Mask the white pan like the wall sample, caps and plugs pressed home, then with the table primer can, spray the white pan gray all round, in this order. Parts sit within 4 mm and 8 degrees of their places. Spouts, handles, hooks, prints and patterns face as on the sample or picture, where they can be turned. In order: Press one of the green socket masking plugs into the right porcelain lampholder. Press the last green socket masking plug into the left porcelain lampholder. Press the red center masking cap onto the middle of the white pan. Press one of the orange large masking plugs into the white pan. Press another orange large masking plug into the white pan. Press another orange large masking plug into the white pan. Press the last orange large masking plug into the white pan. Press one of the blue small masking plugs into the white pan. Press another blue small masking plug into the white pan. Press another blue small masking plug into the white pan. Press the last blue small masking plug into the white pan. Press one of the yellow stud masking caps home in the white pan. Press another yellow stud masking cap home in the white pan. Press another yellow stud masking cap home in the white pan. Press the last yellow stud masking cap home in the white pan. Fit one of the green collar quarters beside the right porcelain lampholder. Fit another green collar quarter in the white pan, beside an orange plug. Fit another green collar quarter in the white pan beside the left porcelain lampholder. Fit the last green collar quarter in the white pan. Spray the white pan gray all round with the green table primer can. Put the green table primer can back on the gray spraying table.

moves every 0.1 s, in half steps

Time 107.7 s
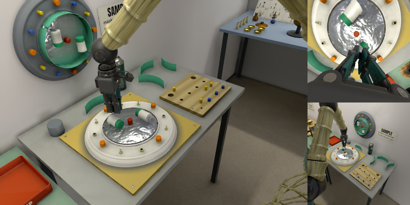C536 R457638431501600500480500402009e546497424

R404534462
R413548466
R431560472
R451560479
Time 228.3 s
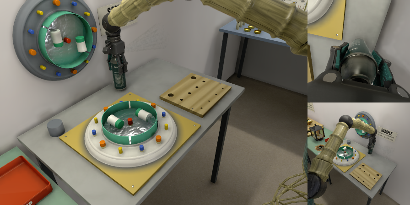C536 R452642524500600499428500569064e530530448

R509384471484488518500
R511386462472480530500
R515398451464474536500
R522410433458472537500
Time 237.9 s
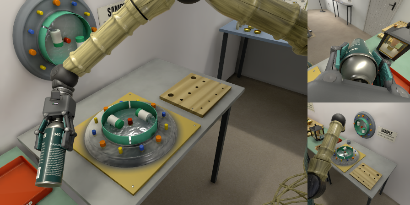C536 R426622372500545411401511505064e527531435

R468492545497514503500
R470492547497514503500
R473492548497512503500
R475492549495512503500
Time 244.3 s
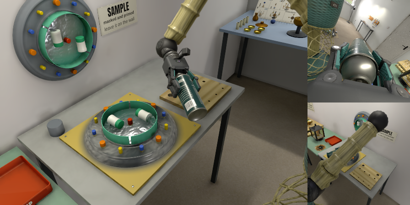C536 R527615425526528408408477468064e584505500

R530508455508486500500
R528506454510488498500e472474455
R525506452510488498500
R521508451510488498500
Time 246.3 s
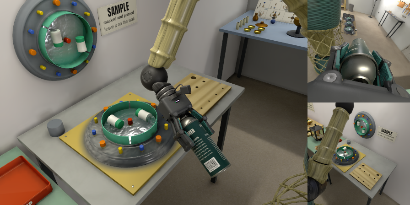C536 R529623375552548430419502441064e554495451

R467502459505502495500
R466502461503502497500
R462502464503504497500
R458500465503504495500
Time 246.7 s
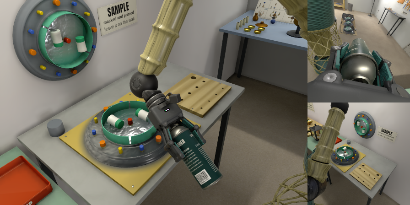C536 R520624365553549431418507443064e549498442

R458500465503504495500
R457500468501506498500
R453500470501506498500e484514469
R452500473501506498500e484514469
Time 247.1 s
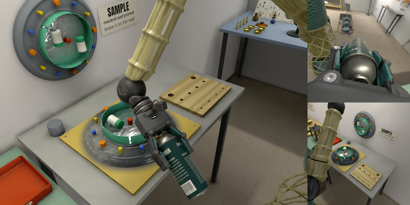C536 R511624358552549430416511446064e545501435

R452500475501508498500
R449498478501508496500
R448498480501508496500
R446500481500508498500
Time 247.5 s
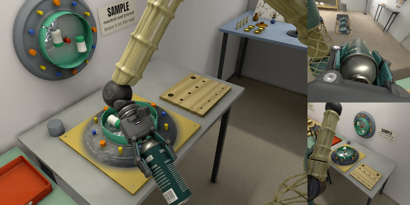C536 R500625353549549428414514451064e541505430

R444500483500510500500
R443498487500510498500
R444498489500510498500
R444500491500512498500
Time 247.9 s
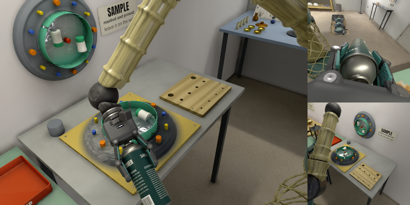C536 R487625350545549425411515457064e537510428

R443498494500512500500
R442498498500512500500
R442496500500512500500
R441496502498512500500
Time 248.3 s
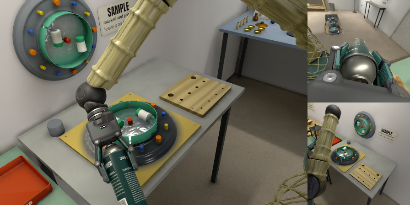C536 R474625349538549422408515465064e534514427

R442498506498512500500
R440498509498514500500e487520499
R441496511498514500500
R444496514498514500500
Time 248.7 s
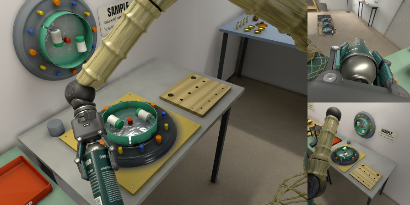C536 R461624350531548418405515473064e531519427

R445498518498514500500
R444496522498514500500
R446496522498514500500
R446494524499514502500
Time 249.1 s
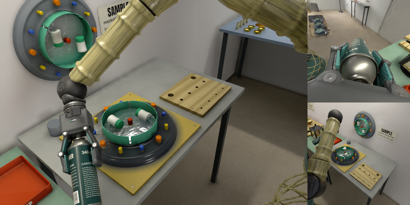C536 R449624355522548415403514483064e529524429

R449494525499514502500
R451494529497514503500
R452496531496514501500
R451494535496514501500
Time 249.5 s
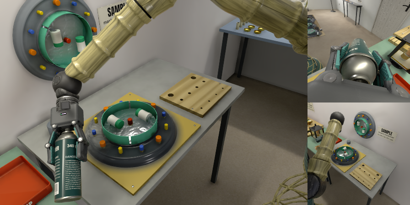C536 R438623361513547412401513493064e528528433

R453494536497514503500
R458494539497514503500
R461494541497514503500
R461492543497514503500
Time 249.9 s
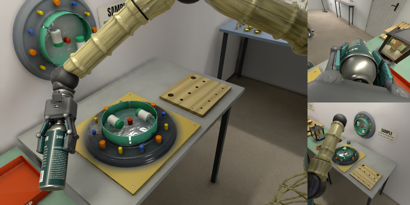C536 R428623369503545411401511503064e527532437

R464492544497514503500
R466492546497514503500
R470492547497514503500
R473492548497512503500e503506520
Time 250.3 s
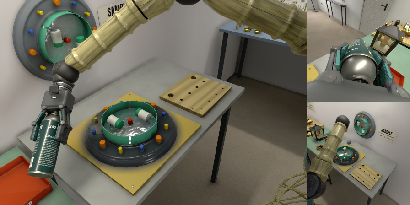C536 R420622379493543410401509513064e527534443

R476492545497512503500
R486494526
R496496509
hold
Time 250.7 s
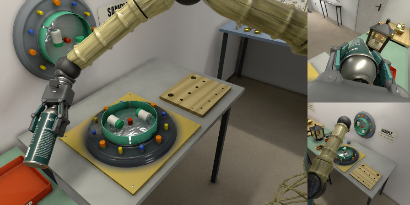C536 R417621386487542410402508518064e528535446

hold
hold
R502496500
R502494500
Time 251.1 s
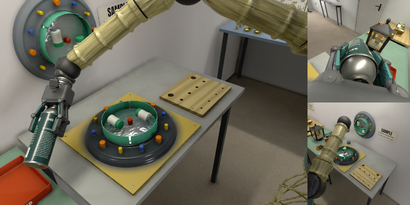C536 R417621386487542410402508518064e528535446

R504494499
hold
hold
hold
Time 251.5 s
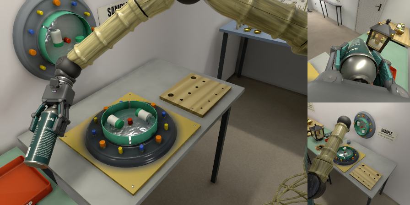C536 R417620386487542410402508518064e528534446

R491494523498506500500
R484492545497510503500
R485490555495510503500
R488492552495510503500
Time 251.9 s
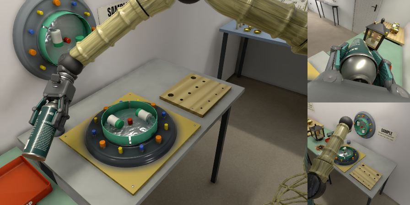C536 R415620394482540410403507523064e529535450

R490490552495512503500
R494488551495510503500
R497488552495508503500
R499490554495508503500
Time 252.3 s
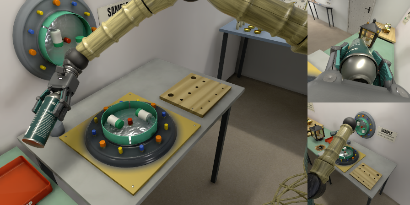C536 R413618405474537411405506530064e532536458

R503490553495508503500
R509488551495508503500
R513488550495508503500
R515488550493506504500
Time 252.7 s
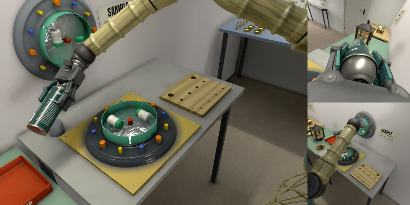C536 R414616417468533411407505536064e536535467

R516488548493504504500e520494532
R518490547495504503500e520492530
R523488544495504503500e524494539
R528488545493502506500
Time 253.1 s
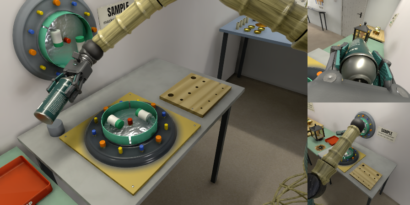C536 R418614427464528411408504539064e541533475

R530490544493502506500
R532488544493502506500
R536488538495500505500
R538488536495498505500
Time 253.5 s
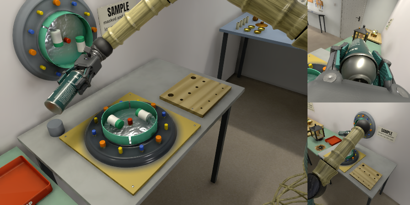C536 R425613437462523410408502540064e547532484

R541490533495498503500
R543490532493498506500
R547488530493496506500
R549490529495496505500
